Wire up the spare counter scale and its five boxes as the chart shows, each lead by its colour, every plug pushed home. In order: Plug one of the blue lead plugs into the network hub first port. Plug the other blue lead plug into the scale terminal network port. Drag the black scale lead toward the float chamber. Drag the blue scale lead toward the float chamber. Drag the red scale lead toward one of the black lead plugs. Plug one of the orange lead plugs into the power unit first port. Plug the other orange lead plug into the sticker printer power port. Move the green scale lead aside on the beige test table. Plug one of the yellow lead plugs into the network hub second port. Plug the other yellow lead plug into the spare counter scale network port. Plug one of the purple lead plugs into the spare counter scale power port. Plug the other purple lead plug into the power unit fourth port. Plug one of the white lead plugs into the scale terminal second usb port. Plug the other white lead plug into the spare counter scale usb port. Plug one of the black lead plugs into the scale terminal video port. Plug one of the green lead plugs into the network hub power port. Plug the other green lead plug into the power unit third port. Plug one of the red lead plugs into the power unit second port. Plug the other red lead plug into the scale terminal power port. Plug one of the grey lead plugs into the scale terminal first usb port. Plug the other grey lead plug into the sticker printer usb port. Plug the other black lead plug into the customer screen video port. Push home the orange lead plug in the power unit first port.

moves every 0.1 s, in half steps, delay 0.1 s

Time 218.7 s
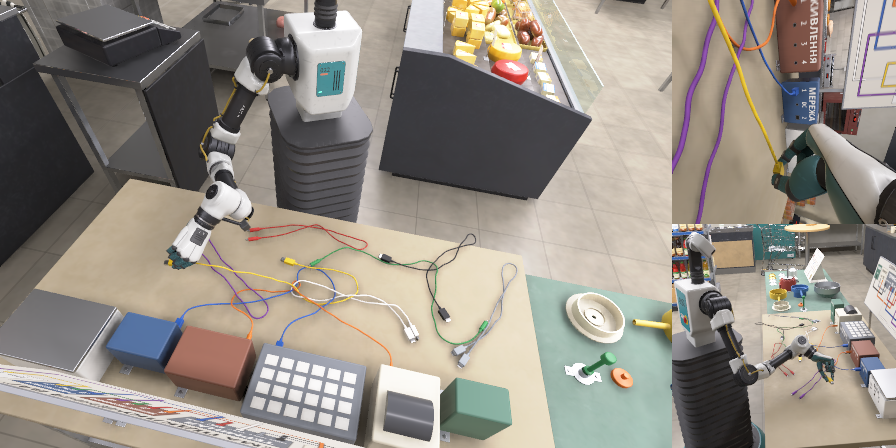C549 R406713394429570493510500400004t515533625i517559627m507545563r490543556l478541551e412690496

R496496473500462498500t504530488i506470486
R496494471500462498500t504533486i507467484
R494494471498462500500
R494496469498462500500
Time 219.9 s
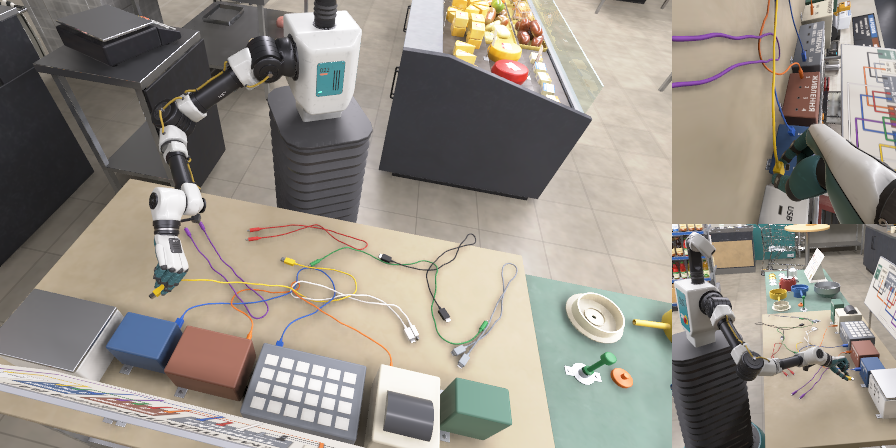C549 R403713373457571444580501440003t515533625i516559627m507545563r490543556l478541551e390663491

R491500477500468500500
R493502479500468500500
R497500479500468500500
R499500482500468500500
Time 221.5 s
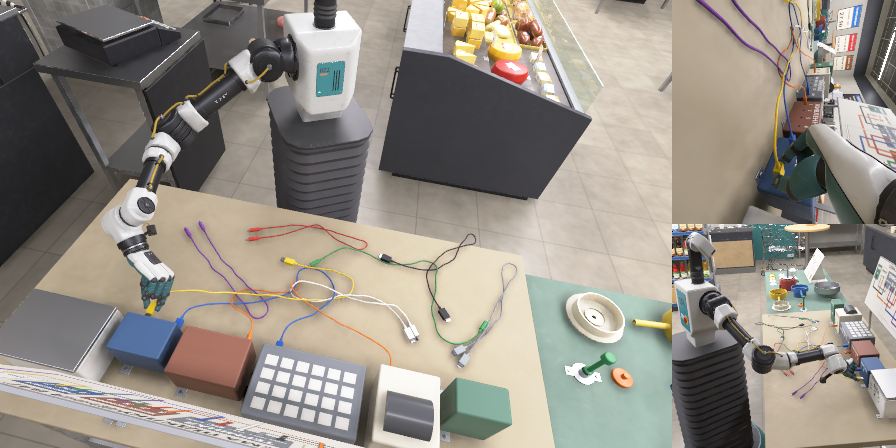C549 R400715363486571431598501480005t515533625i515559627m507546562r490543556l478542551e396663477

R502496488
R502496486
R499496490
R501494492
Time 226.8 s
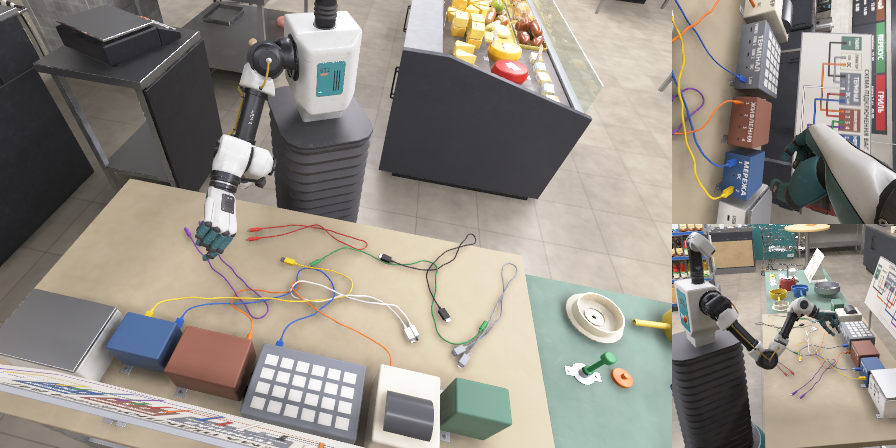C549 R443669377438571466547499412016t515525624i515570626m506543574r490541566l478539559e453691465

R595516528502536502500
R597528528502538502500
R595538528502538502500
R587548524502538502500
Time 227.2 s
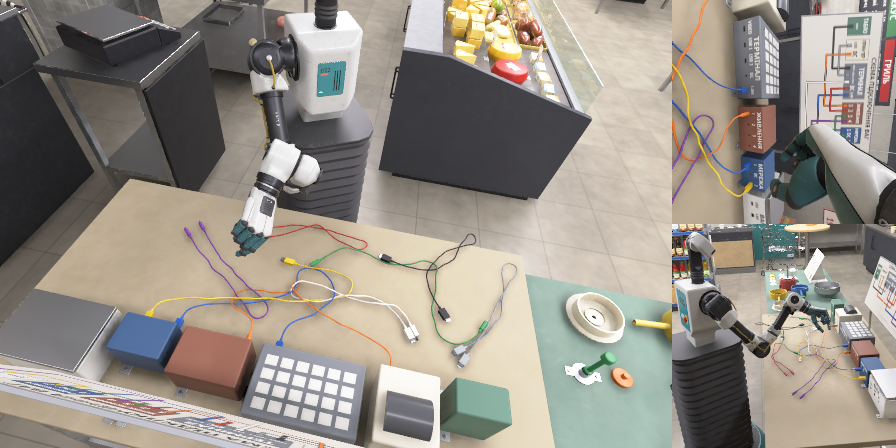C549 R459673382432571481526499403016t515525624i515569626m506543574r490541566l478539559e479691468

R566544517502530502500
R533524509500516502500
hold
hold
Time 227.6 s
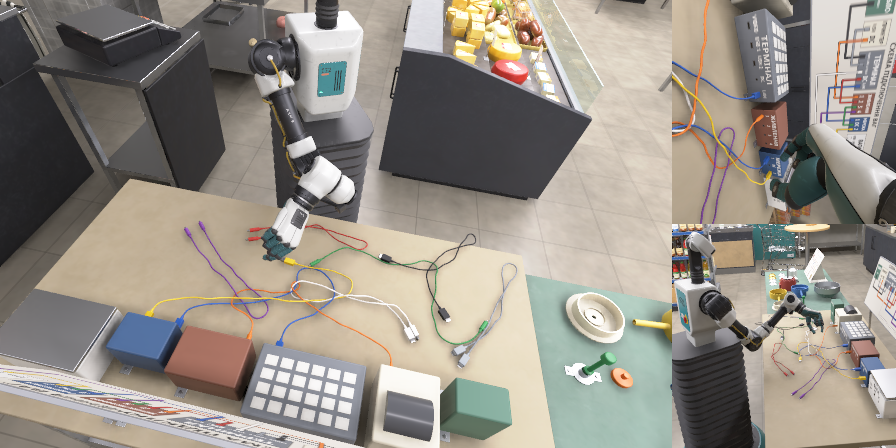C549 R472681385429570496505500400016t515525624i515569626m506543574r490541566l478539559e494690474

hold
hold
B495498504
R502498502 B483494514
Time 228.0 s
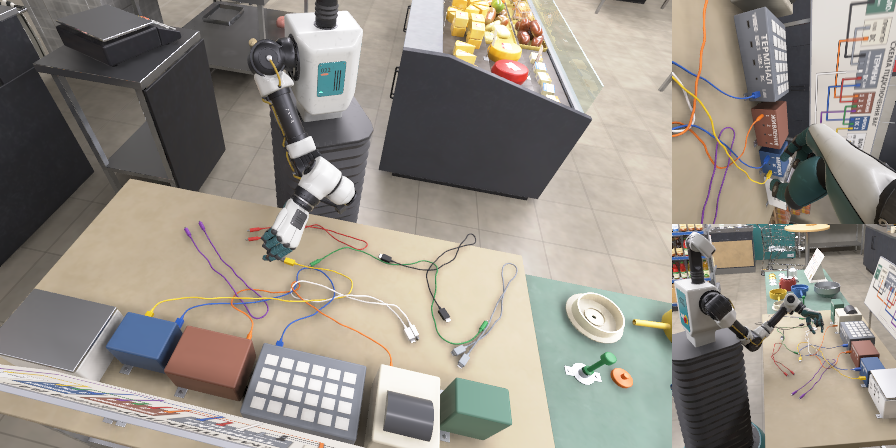C549 R472681385429570496506500400016t515525624i515569626m506543574r490541566l478539559e494690475

B469488526
B459484536
B453481541
B454482539
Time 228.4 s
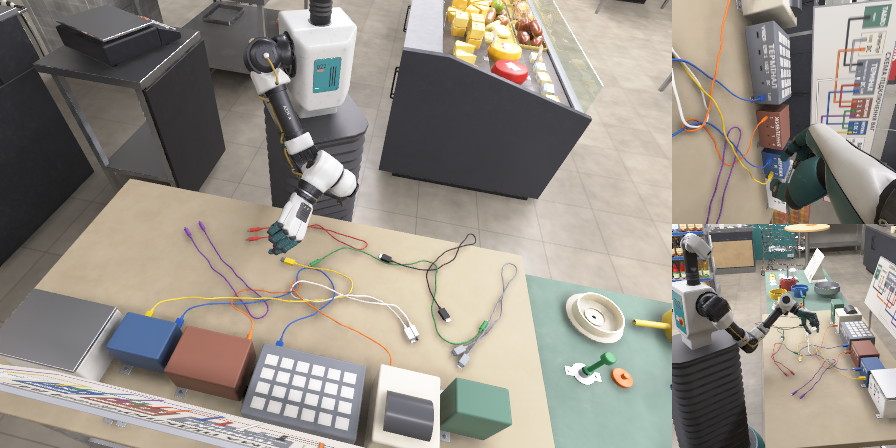C549 R475681393429570491512500401016t515525624i515569626m506543574r490541566l478539559e490690484

B460484534
B472489525
B487495512
hold
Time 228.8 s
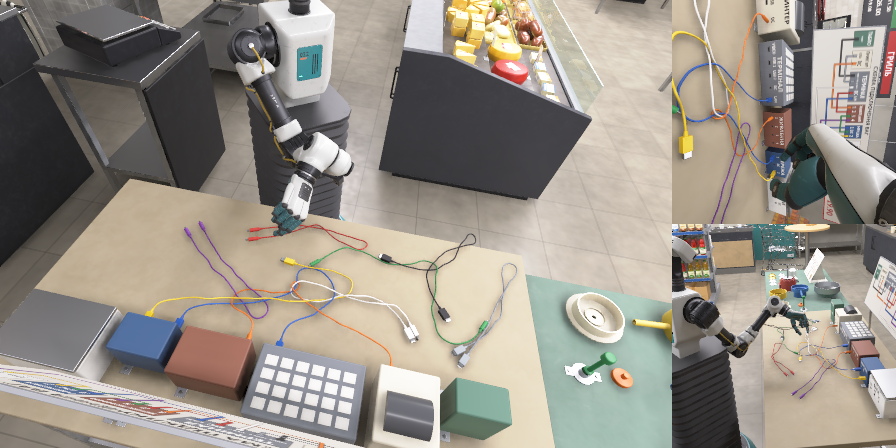C549 R476681406431571484523499403016t515525624i515569626m506543574r490541566l478539559e483690496

hold
hold
hold
R495494507
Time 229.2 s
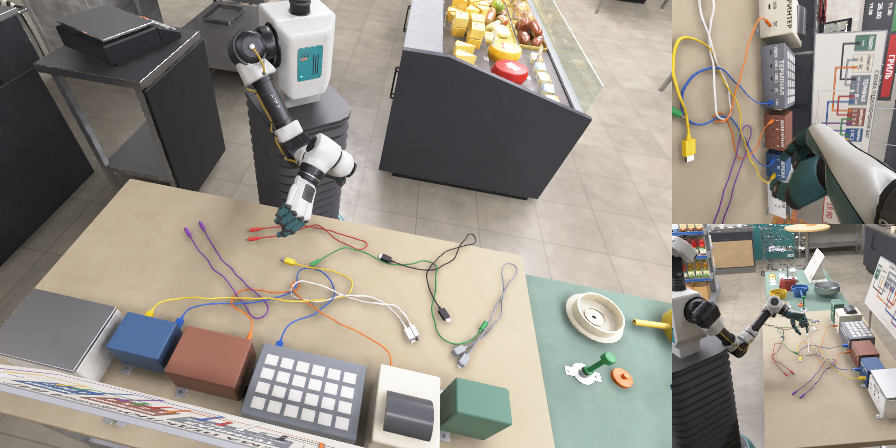C549 R478682404431570484523500403016t515525624i515569626m506543574r490541566l478539559e483690496

hold
hold
hold
hold
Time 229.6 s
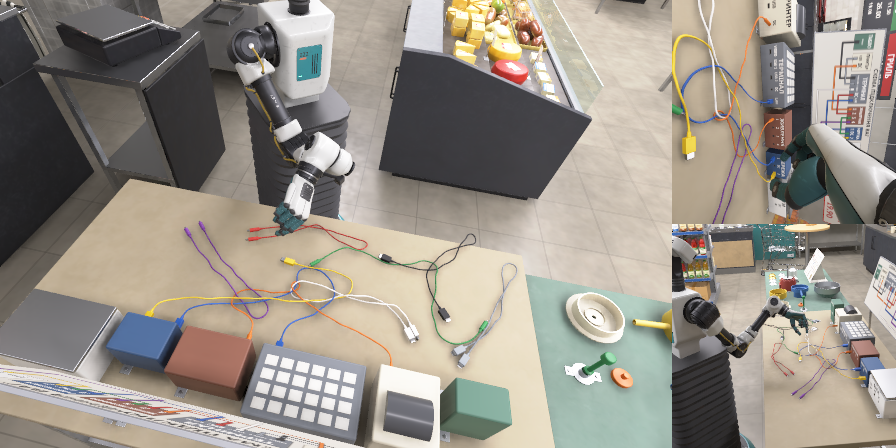C549 R477681405431570484523500403016t515525624i515569626m506543574r490541566l478539559e483690496

hold
R502502502500510500500
R508514501500522500500
R516538502500530500500
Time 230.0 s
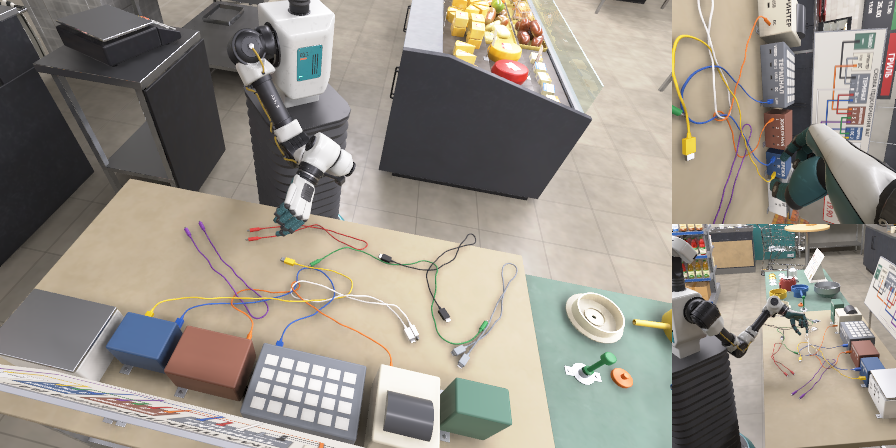C549 R477682405430570487518500402016t515525624i515569626m506543574r490541566l478539559e483689495

R524560503500536500500
R530580504500540500500
R534588503500540500500
R530586502500538500500
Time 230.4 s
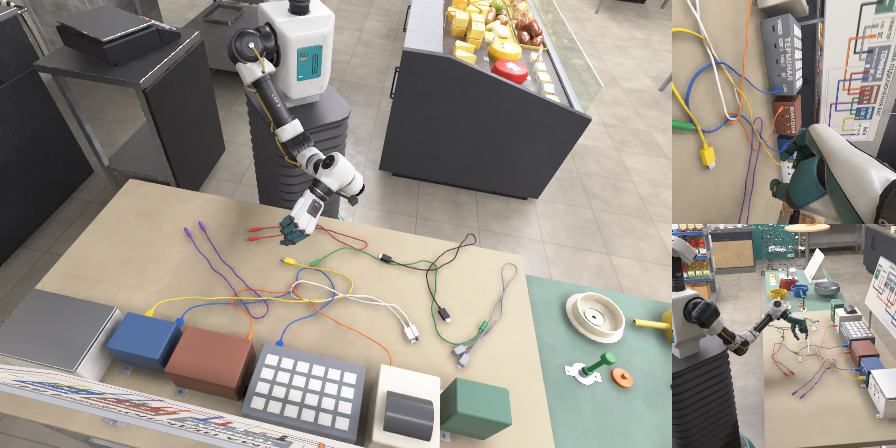C549 R482696406429570506492500400016t515525624i515569626m506543574r490541566l478539559e485686492

R524574503498536498500
R514550502498530498500
R508530503498522500500
R502510502500512500500
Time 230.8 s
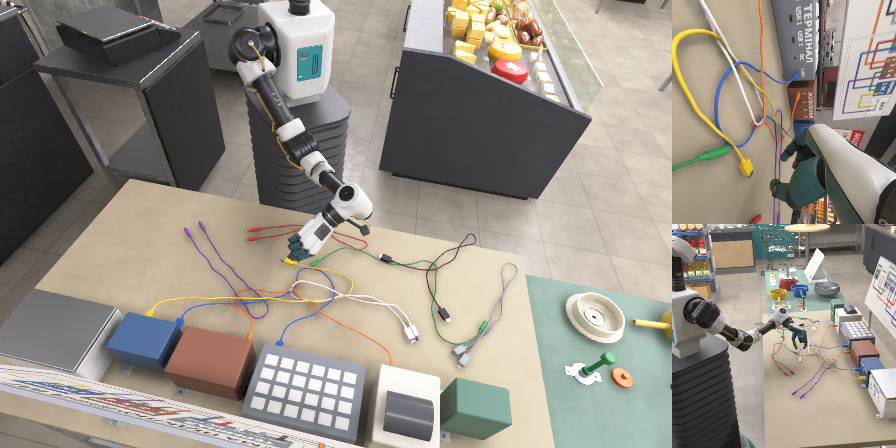C549 R486710406433570522469500405016t515525624i515569626m506543574r490541566l478539559e487682486

hold
hold
R502496502
R502500502
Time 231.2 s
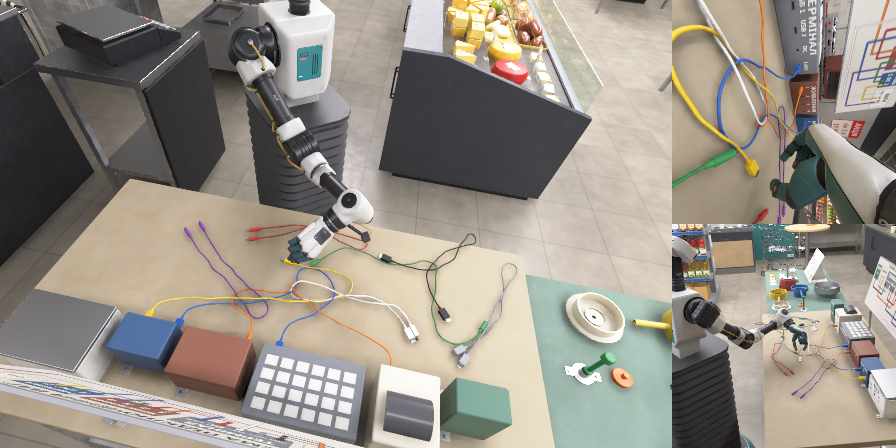C549 R486711406433570525465500406016t515525624i515569626m506543574r490541566l478539559e487681486

R497516504
R491534507500498500500
R489548509
R491552507
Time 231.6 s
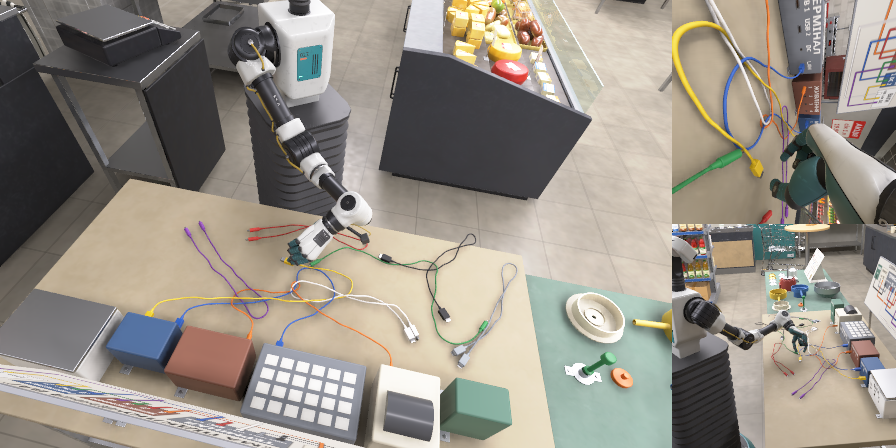C549 R486715407433570524466500406016t515525624i515569626m506543574r490541566l478539559e486682486

R495542505
R497528504
R500512502
R500504502
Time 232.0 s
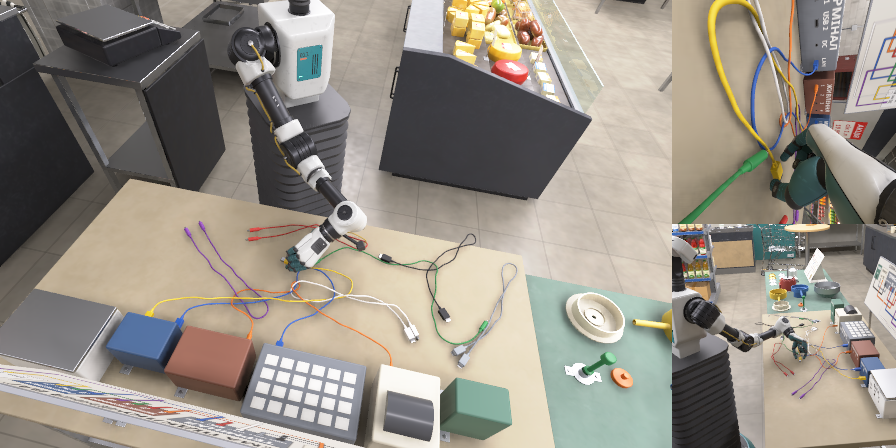C549 R484724407433570524466500406016t515525624i515569626m506543574r490541566l478539559e484684487

hold
hold
Rt501504501i501493500
hold
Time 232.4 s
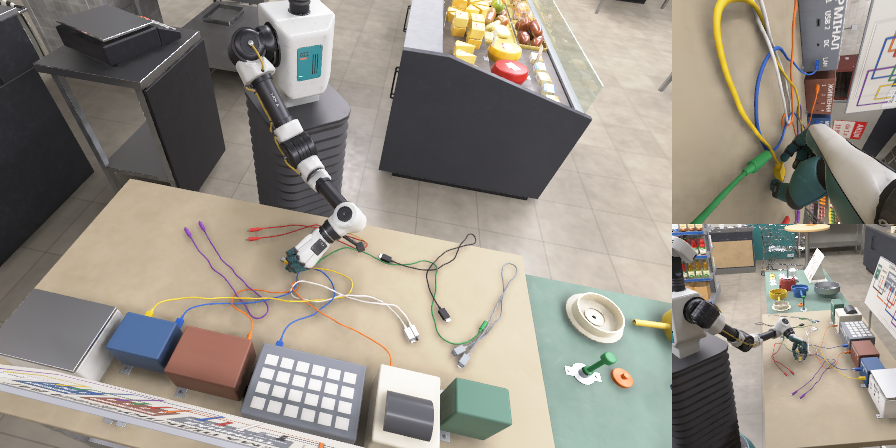C549 R484725407433570524466500406016t514525624i515569626m506543574r490541566l478539559e484683487

Rt501505500i501492499
R499500504500500498500t501506499i501492499
Rt501506499i501493499
Ri501494500
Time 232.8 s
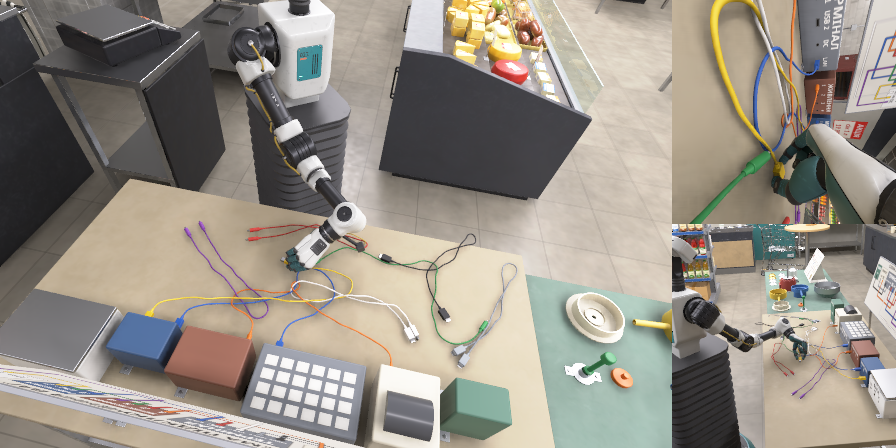C549 R484725407434571524466500406006t515531624i515562626m506543574r490541566l478539559e484684487

Rt500499500i500497499
Rt500505498i501492497m500500499r500500499
Rt501512496i502486495m500500497r500500497l501500497
Rt502517495i503483494
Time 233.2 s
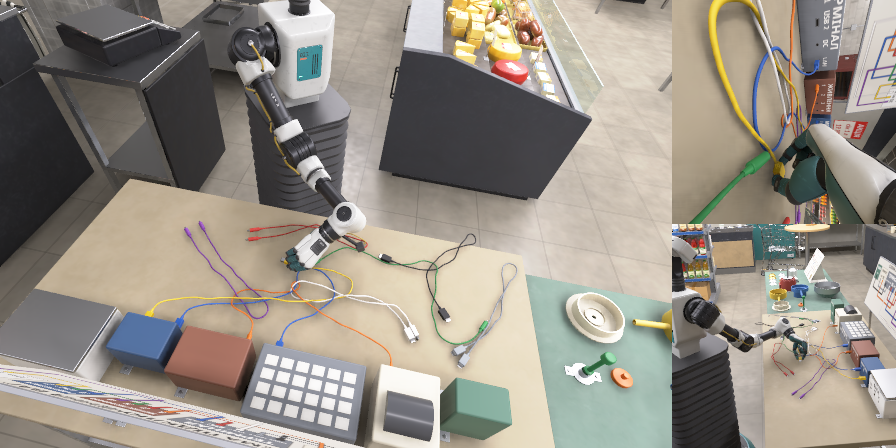C549 R484725407434571524466500406005t515532624i516560625m506544574r490541565l479539559e484684487

R501494504m500500497r500500497
R501486504m500500497r500500497l501500498
R501470504t501512496i502486495m500500497r500500497l500500498
R500458502t501507498i501492498m500500497r500500497l500500498
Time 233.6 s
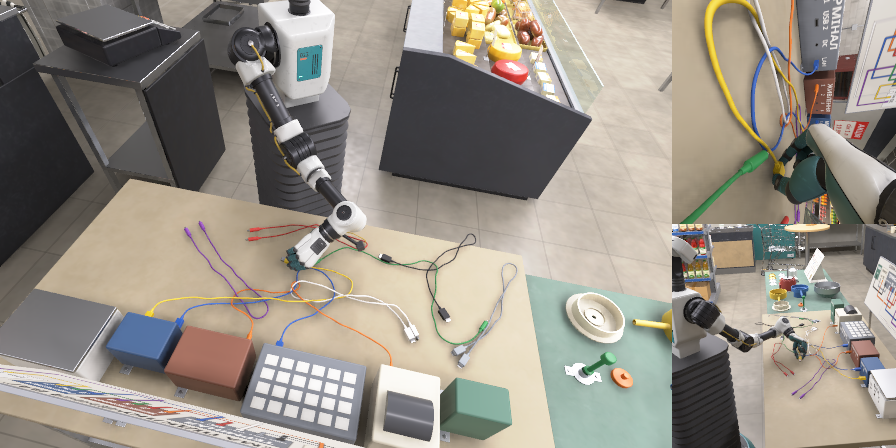C549 R484723407434571524466500406004t515533624i516560625m506544570r490540561l479540555e484684487

R500452502t501506498i501493498m500500497r500500497l500500498
R502454502m500500497l500501498
R502466502i501493498m500500497r500501498l500501498
R502482502m500500497
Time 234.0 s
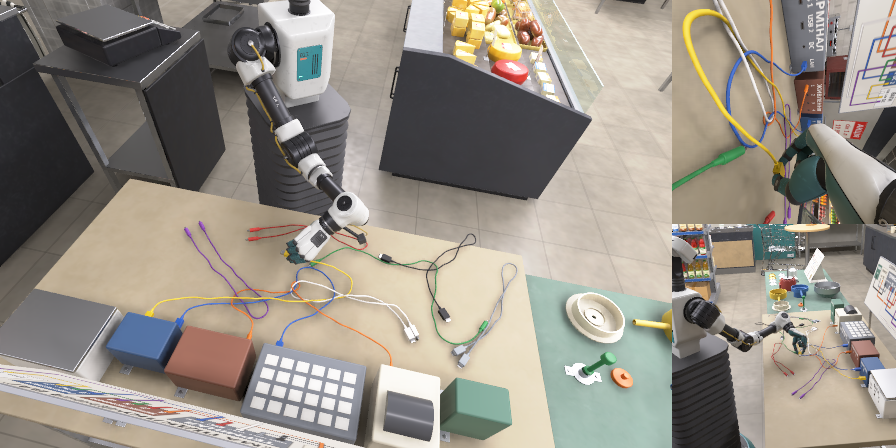C549 R484715407434571524466500406005t515532624i516560625m506544567r490540559l479540553e485684488

hold
R500496502m500501498r499501499l500501499
hold
B501496495
B504484481
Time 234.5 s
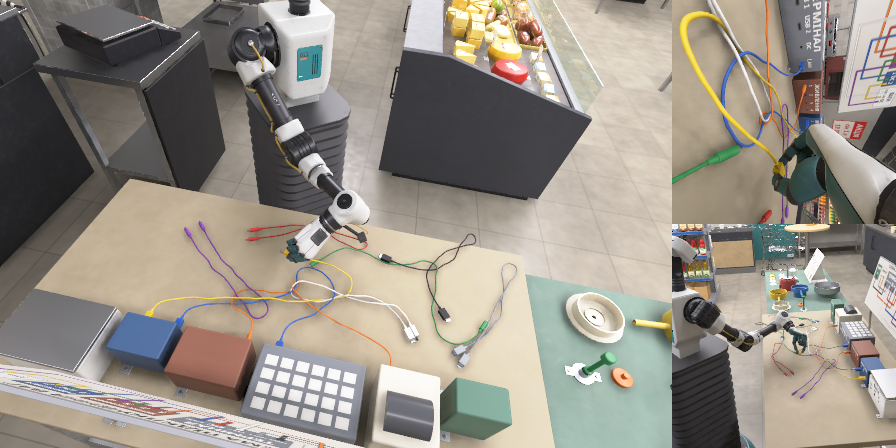C549 R484714407434571524466500406005t515532624i516560625m506545564r490542557l478541552e485683487

B508469463
B511458450
B512456449
B510463457
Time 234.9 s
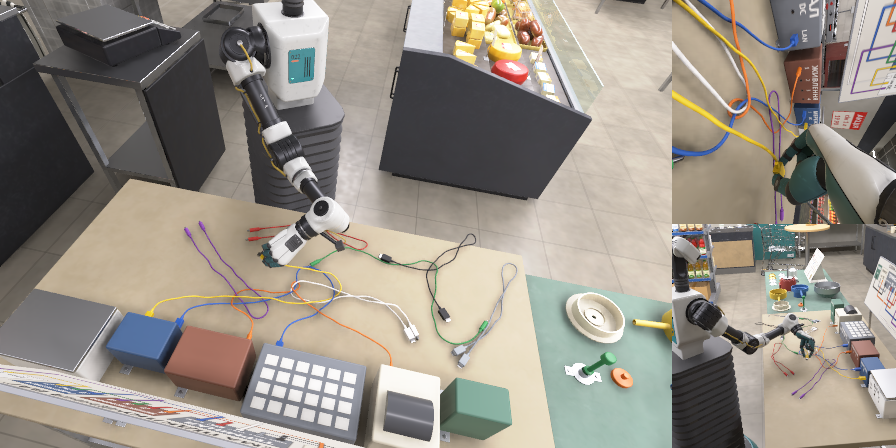C549 R457714398437571531456500410005t515532624i516560625m506545563r490542557l478542552e464683476

B506478474
hold
Rt501508498r500501499
Rt501507499
